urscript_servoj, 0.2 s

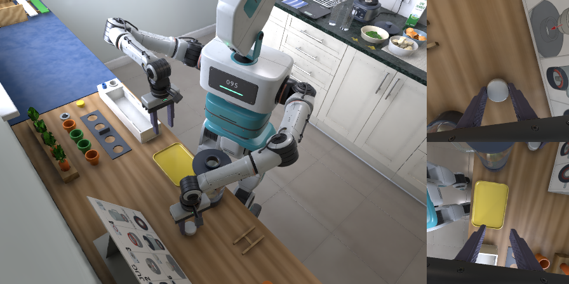R joints 121 43 -99 117 115 -91 2, 367 -160 1088, 0 0 -100, 94 -34 0, 55. L joints 97 11 -120 63 -70 69 -74, 566 97 880, 0 0 -100, 87 -50 0, 48. Torso joints 388. Base. Camera 1007 376 1939, -60 -30 -75, -51 86 7
servoj([2.1037, 0.7574, -1.7243, 2.0377, 2.0117, -1.5953, 0.0299]) # right
rq_move(146) # right
servoj([1.6954, 0.1983, -2.0896, 1.0993, -1.2219, 1.1986, -1.2908]) # left
rq_move(159) # left
set_torso([0.388])
set_base([0.000, 0.000, 0.0000])

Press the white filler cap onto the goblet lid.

servoj([1.6943, 0.2000, -2.0881, 1.0979, -1.2197, 1.1992, -1.2941]) # left
rq_move(178) # left
set_base([0.000, 0.000, -0.0003])
